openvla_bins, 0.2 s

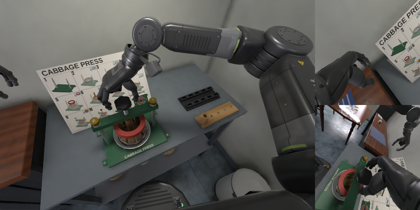R -117 -11 429, -1 63 78, -95 25 -21, 72, tips 15 3 124, 23 90 126, 6 91 126, -10 40 66, -21 39 60. L -519 -56 447, 0 62 78, 23 76 -61, 45, tips 16 -17 125, 24 -77 126, 7 -77 126, -10 -40 66, -22 -39 59. Base. Head -9 49. Camera 576, 1 -62 -78

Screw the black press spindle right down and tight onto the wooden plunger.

128 128 128 129 120 121 150 128 135 128 128 122 128 128 121 128 128 128 128 128 128 128 128 128 128 128 128 128 119 128 128 128 128 128 128 128 128 128 128 128 128 128 128 128 128 128 128 128 128
